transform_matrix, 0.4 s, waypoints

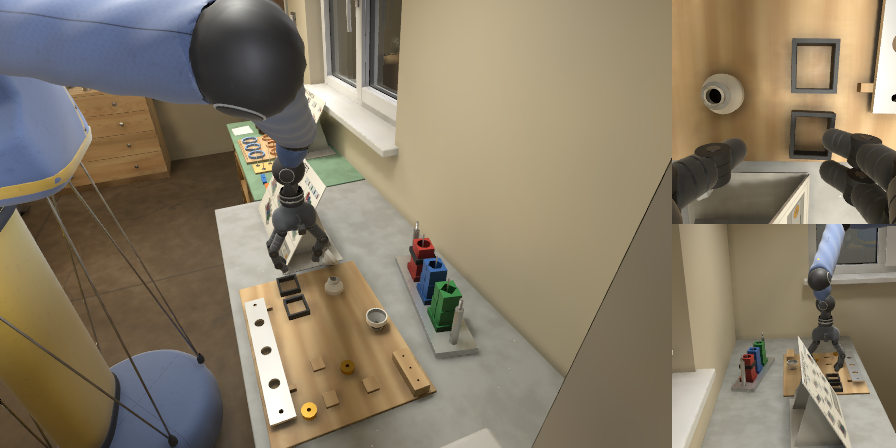R 620 -223 847, 0 -1 -100, -100 6 0, 65, tips 0 -44 176, 15 43 178, -15 44 178. Base. Camera 462 -1011 1471, 27 79 -54, 94 -34 -4
matrix: -0.058 -0.998 0.000 0.620 -0.998 0.058 -0.006 -0.223 0.006 -0.001 -1.000 0.847; gripper: 0.065; thumb: 0.000 -0.044 0.176; index: 0.015 0.043 0.178; middle: -0.015 0.044 0.178
base: 0.000 0.000 0.000

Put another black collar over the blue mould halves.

matrix: -0.041 -0.999 -0.008 0.583 -0.999 0.041 -0.002 -0.213 0.002 0.008 -1.000 0.808
